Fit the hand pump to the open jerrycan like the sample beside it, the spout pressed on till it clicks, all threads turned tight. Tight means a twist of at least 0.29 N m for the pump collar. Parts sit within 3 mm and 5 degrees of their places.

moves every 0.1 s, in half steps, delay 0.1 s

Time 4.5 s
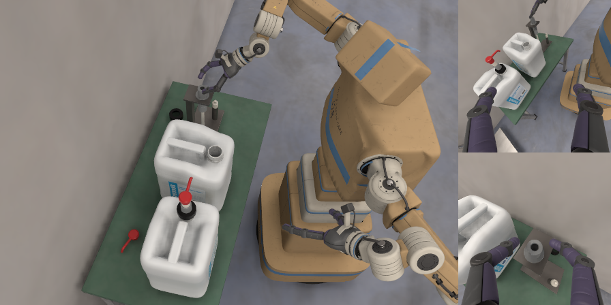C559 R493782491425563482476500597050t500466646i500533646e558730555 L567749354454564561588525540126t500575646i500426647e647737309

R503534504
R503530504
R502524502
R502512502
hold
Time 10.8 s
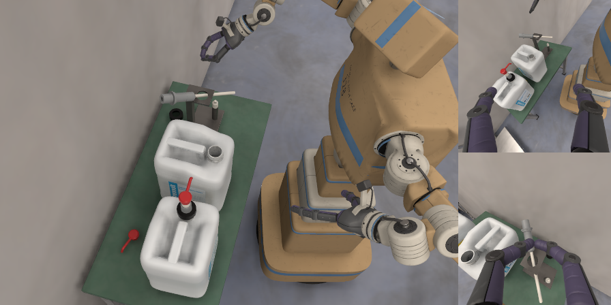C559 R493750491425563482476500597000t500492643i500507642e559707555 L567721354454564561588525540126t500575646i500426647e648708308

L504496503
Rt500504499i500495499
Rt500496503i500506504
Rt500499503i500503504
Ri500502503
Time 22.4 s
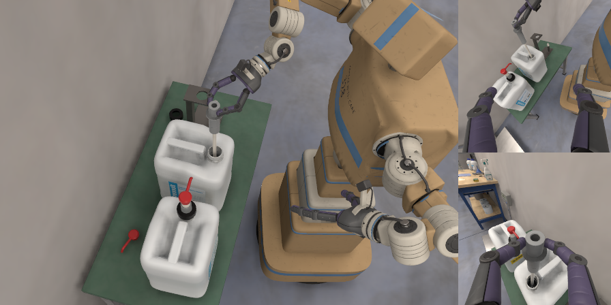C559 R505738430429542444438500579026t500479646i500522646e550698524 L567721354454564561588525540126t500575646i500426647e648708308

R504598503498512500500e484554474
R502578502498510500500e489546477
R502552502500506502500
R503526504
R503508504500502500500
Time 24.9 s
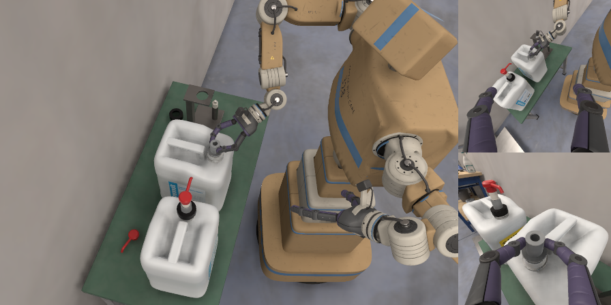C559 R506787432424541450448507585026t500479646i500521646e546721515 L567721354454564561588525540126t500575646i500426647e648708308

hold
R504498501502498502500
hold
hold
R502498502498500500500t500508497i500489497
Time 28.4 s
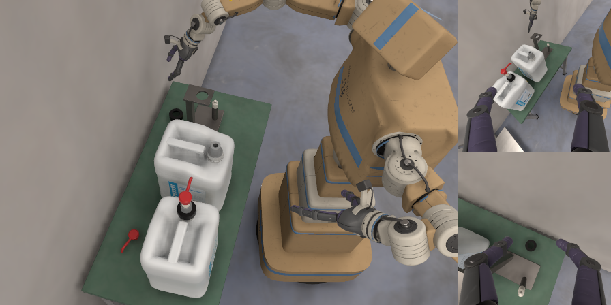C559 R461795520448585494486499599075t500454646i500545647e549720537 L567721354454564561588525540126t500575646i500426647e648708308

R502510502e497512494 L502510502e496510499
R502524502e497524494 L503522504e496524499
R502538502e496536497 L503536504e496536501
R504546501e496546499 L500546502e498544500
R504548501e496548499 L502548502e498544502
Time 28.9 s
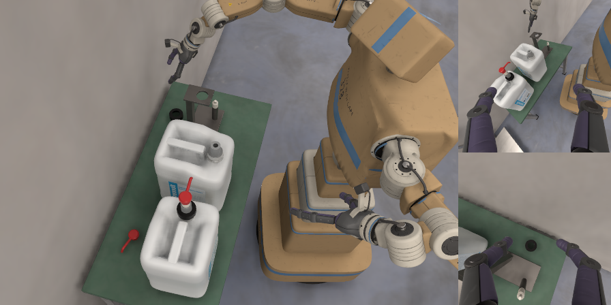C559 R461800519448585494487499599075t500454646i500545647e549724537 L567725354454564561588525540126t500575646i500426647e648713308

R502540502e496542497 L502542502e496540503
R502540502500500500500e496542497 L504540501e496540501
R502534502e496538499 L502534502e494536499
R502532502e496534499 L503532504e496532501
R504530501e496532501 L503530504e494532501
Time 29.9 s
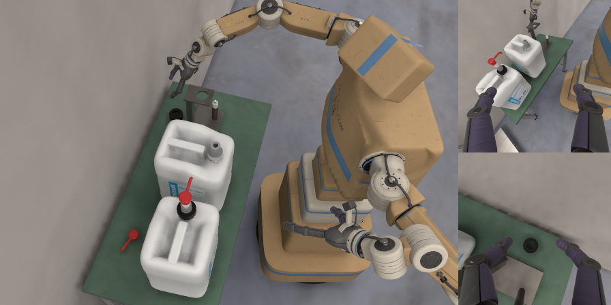C559 R461821519449586494487499599075t500454646i500545647e548743538 L567746354454564561588525540126t500575646i500426647e649733309

R502530502e496534501 L502532502e496534501
R502534502e496538501 L502534502e496536501
R502534502e496538501 L504534501e496538503
R502532502e496538503 L504532501e494538501
R502526502e497534504 L502526502e494534501
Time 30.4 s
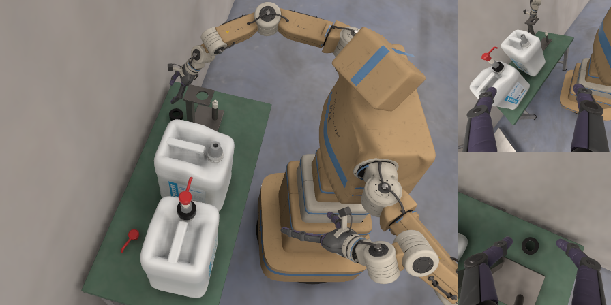C559 R461830519448585494487499599075t500454646i500545647e547752540 L567755354454564561588525540126t500575646i500426647e649743310

R502514502e498524502 L503516504e494524501
R502502502
hold
hold
hold
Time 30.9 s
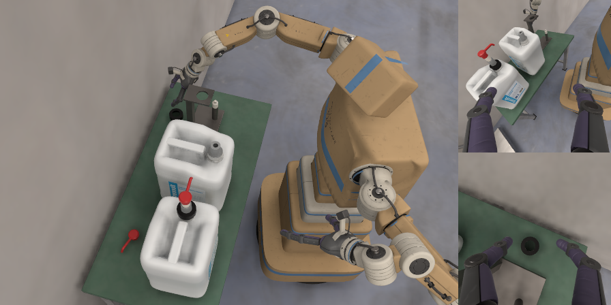C559 R461834519448585494487499599075t500454646i500545647e547756541 L567759355454564561588525540126t500575646i500426647e648748310

hold
R506522497500500498500 L502498502
R507546493499500496500
R509570491499500494500
R509576493
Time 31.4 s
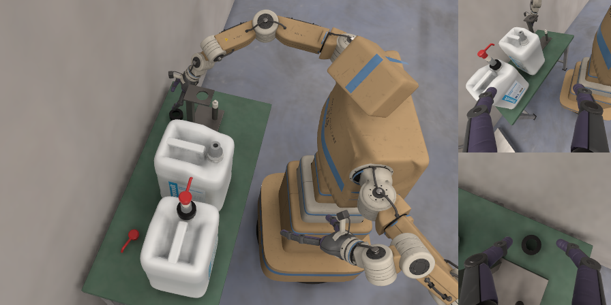C559 R462840518450586494487500599075t500454646i500545647e546759539 L567759354454564561588525540126t500575646i500426647e649748310

R509566495499502496500
R508546497
R504522499
hold
R502498500
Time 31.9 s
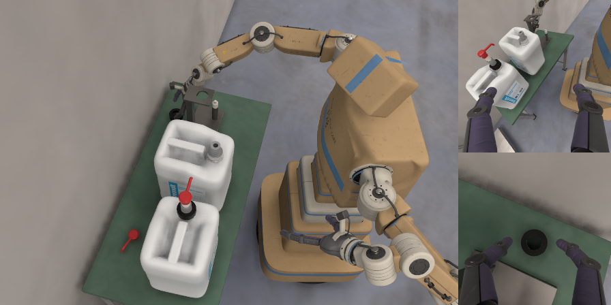C559 R463853517452588494487500599075t500454646i500545647e545768535 L567759354454564561588525540126t500575646i500426647e649748310

hold
R502500502
R502512502
R504526501
R504534501
R502532502
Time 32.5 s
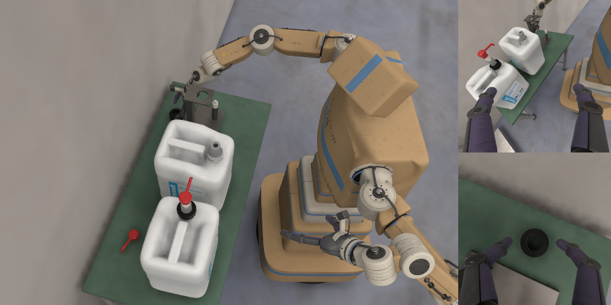C559 R463857517453588494487500599075t500454646i500545647e545770534 L567759354454564561588525540126t500575646i500426647e649748310

R502528502
R502520502
R502510502
hold
hold
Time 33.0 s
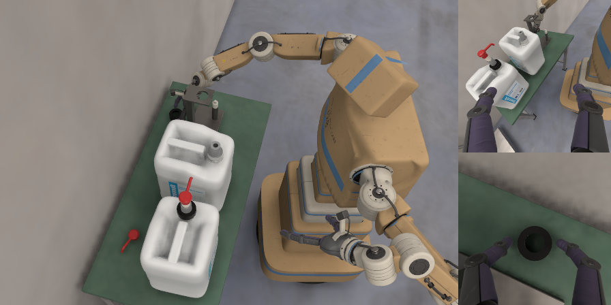C559 R463863517452588494487500599075t500454646i500545647e545775531 L567759354454564561588525540126t500575646i500426647e649748310

hold
Rt500505500i500495500
hold
Ri500495500
Rt500504500i500495500
Rt500505500i500495500
Ri500495500
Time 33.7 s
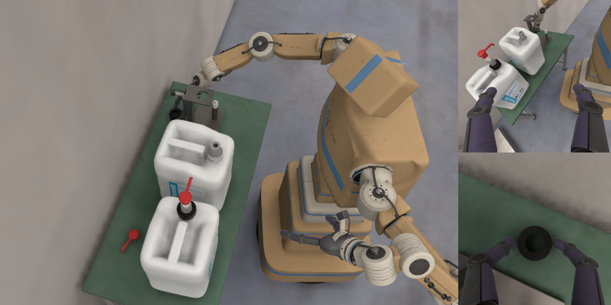C559 R463863517452588494487500599063t500460646i500540647e545775531 L567759354454564561588525540126t500575646i500426647e649748310

Rt500505500i500495500
Rt500505500i500495500
Rt500505500i500499500
Rt500504499i500494499
Rt500507498i500487498
Rt500511497i500481496
hold
Rt500512498i500482496
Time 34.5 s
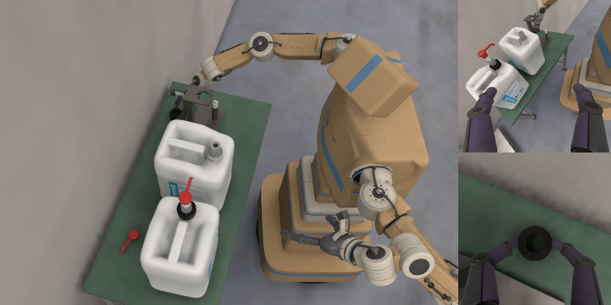C559 R463863517452588494487500599052t500466646i500535646e545775531 L567760354454564561588525540126t500575646i500426647e649748310

hold
hold
R502472502
R502446502
R501420504
R501414506500498502500
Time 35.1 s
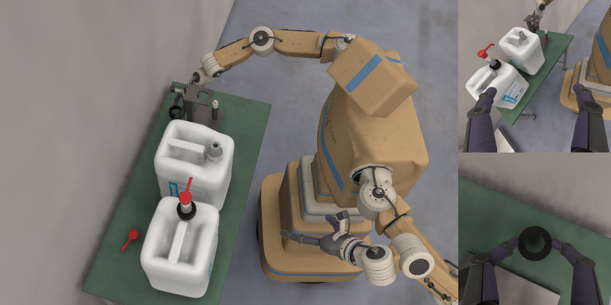C559 R463856517452588494487500599052t500466646i500535646e545771533 L567759354454564561588525540126t500575646i500426647e649748310

R499424508
R499446506498500502500
R501472504
hold
R502498502
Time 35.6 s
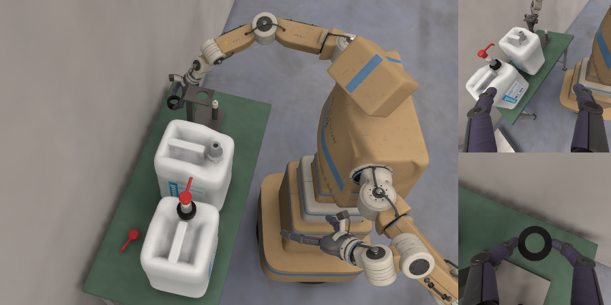C559 R462842518451587493487500599052t500466646i500535646e546761539 L567760354454564561588525540126t500575646i500426647e649748310

hold
hold
R502492502 L502492502
R502482502e499488494 L502482502e496486499
R502470502e501476492 L504472501e497474496
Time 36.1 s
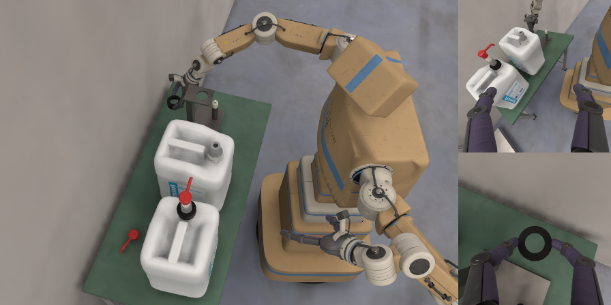C559 R462842518451587493487500599052t500466646i500535646e546761539 L567759354454564561588525540126t500575646i500426647e648748310

R502460500500500502500e501466490 L504464501e497464496
R502452502e503460490 L502454502e496456497
R502446502e501456490 L502446502e494450497
R502446502e501456490 L503448504e494452497
R502452500e501458490 L502452502e496456497
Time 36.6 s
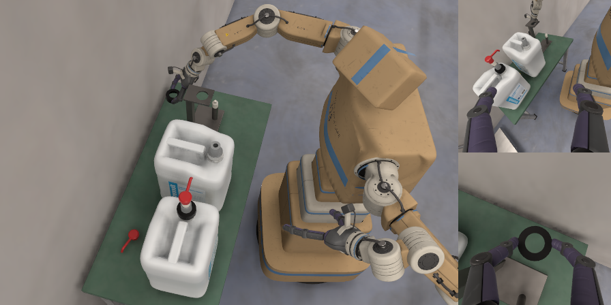C559 R462830518450586494487500599052t500466646i500535646e547751538 L568748354454564561588525540126t500575646i500426647e648738310

R504464501e501468490 L502462502e496464497
R502460502e501468490 L502460502e496462497
R502458502e501466490 L503458504e497460496
R504456501e501462490 L502454502e497456496
R504454501e501460490 L502454502e496454497
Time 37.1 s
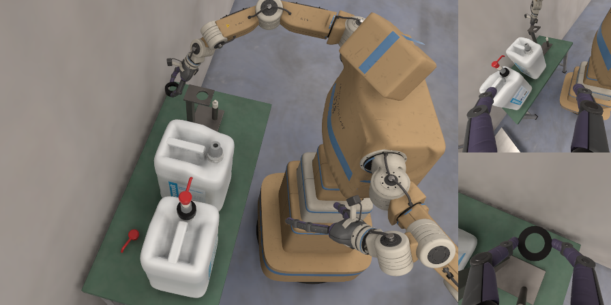C559 R462820518450586493487500599052t500466646i500535646e547741536 L568738354454564561588525540126t500575646i500426647e648728309

R502450502e500456488 L502450502e496452497
R502452502e500458488 L503452504e496452497
R502452502e501456490 L502450502e498452498
R504458501e501462490 L502456502e498458498
R504458501e501462490 L502456502e497458496
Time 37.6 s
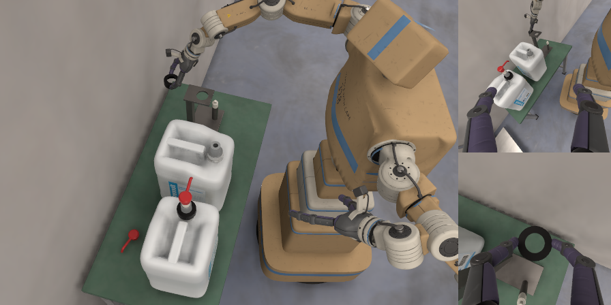C559 R462809518450586494487500599052t500466646i500535646e548730535 L567726354454564561588525540126t500575646i500426647e648716309

R502454502e501460490 L503454504e496456497
R502454502e501460490 L503454504e496456499
R504458501e501464490 L502458502e496458499
R504454501e501462490 L502456502e496456499
R502450502500500500500e501456490 L503450504e496452497
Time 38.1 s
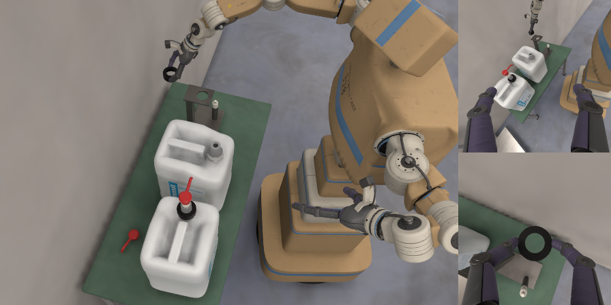C559 R462798518450587493487500599052t500466646i500535646e548719534 L567715354454564561588525540126t500575646i500426647e648705308

R503450504e499454490 L503448504e496450499
R504456503e499460490 L502456502e496456499
R504454501e499460492 L502454502e496456499
R504458501e499462490 L503458504e498458498
R504468501e498468488 L503466504e500460498
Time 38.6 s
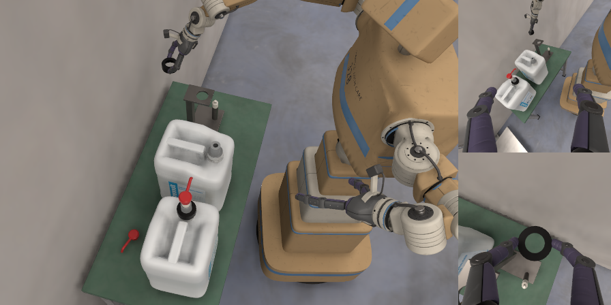C559 R462786518450587494487500599052t500466646i500535646e549707533 L567704354454564561588525540126t500575646i500426647e648693308

R502476502e499476490 L502474502e500472498
R502486502 Le498486498
hold
hold
hold
hold
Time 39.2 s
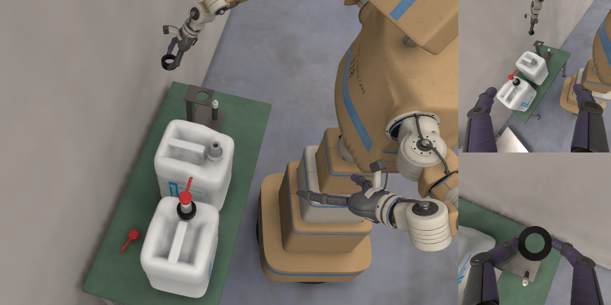C559 R462783518450587494487500599052t500466646i500535646e549702532 L567700354454564561588525540126t500575646i500426647e648687308

B501501499
B504507496
L502496502 B509516490
B515527482
B522538475
B527546471
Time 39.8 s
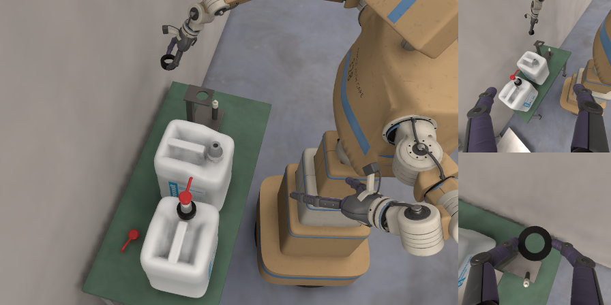C559 R461783517450586495490500599052t500466646i500535646e548702528 L562699351456565562589525537126t500575646i500426647e640687301

B531553467
B533557463
B535559462
B534558463
B532554465
